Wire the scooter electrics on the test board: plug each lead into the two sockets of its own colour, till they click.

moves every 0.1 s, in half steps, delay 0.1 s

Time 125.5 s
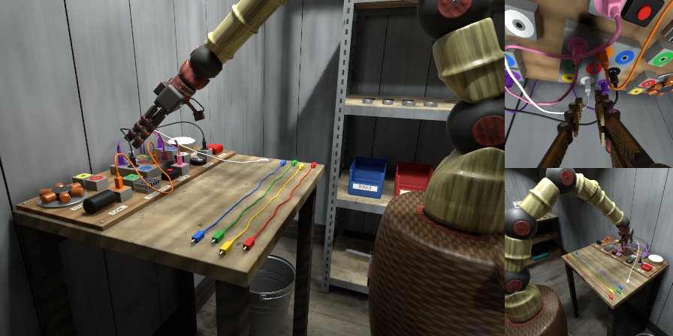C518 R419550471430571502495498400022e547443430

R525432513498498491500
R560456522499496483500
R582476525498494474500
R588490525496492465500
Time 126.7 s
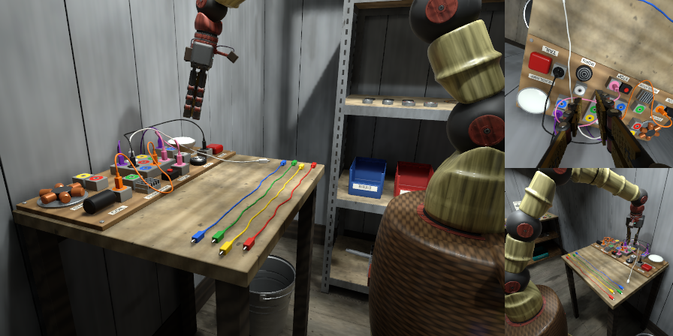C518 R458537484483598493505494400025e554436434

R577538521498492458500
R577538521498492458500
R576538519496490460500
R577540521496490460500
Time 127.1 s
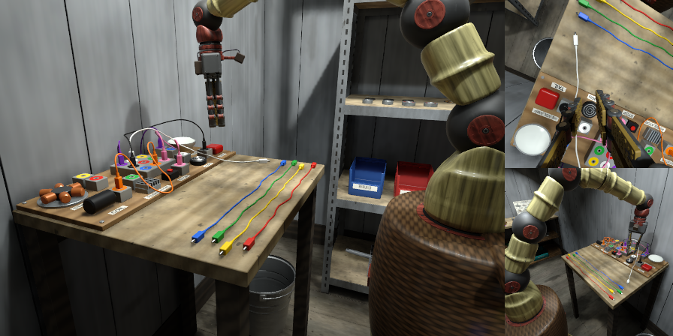C518 R476545490515599491509490401025e548443441

R576540519496490460500
R576542519498490458500
R575546518498490458500
R571548516496490460500
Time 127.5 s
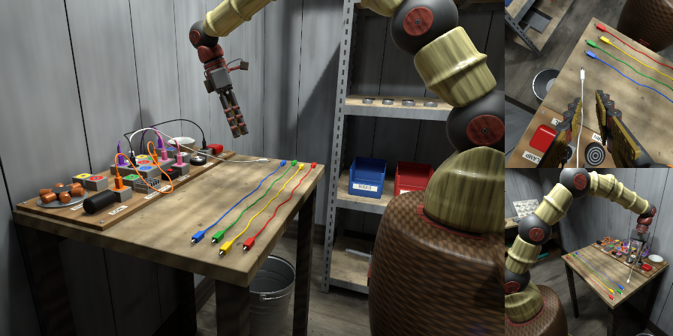C518 R489552494539592491512486402025e543448444

R555550513496492460500
R539546508496492460500
R522536503496492465500
R512524499498492474500
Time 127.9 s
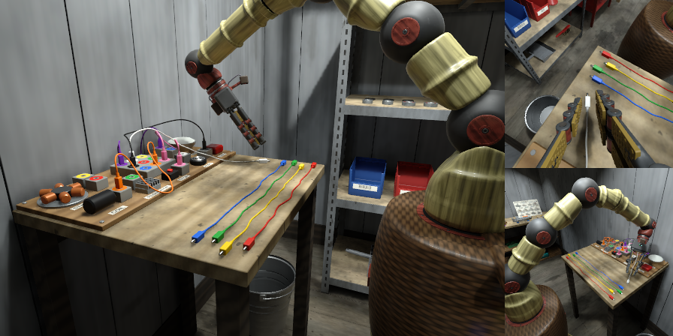C518 R501562498563577492512480403025e534459450

R506510498499496486500
hold
hold
hold
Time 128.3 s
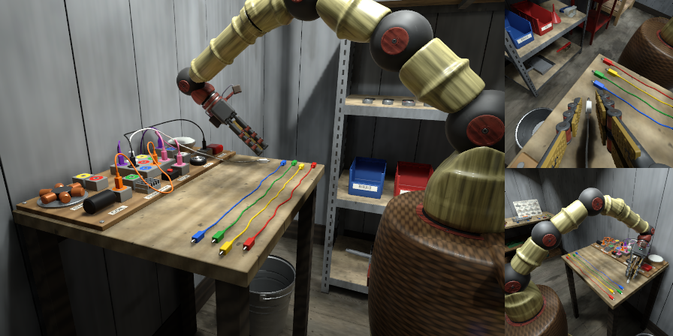C518 R502565498572569493513477403025e529466451

hold
hold
R500498497
R502498496
hold
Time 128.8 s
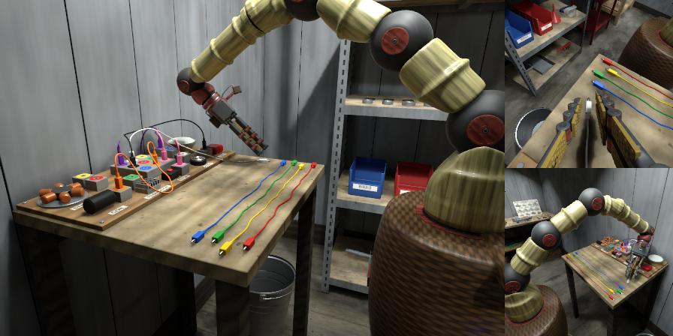C518 R502565498572569493513477403025e529466451

hold
hold
R499508496500506500492
R496518495500512500500
R498524497500510500500
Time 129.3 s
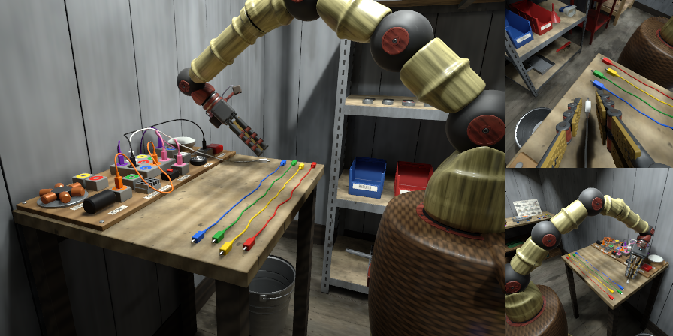C518 R502566497572569492511477403025e529467451

R500520500
R503516498
R503510498501500502495
R502504499
